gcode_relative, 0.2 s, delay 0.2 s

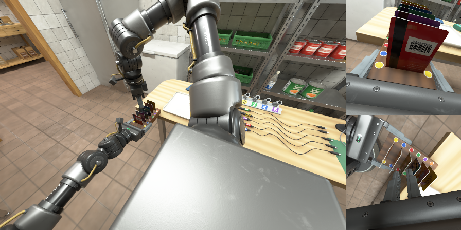R 421 -393 132, 0 0 -100, 72 -70 0, 14. L 421 -374 17, 1 -97 -25, -100 -1 0, 88. Camera 86 -73 500, 31 -63 -71, -90 -44 0

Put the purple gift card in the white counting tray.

T1 G91 G1 X0.3 Y6.2 Z-0.3 A-0.1 B0.0 C-14.6 S13.7
T2 G91 G1 X0.0 Y0.0 Z0.0 A0.0 B0.0 C0.0 S78.0
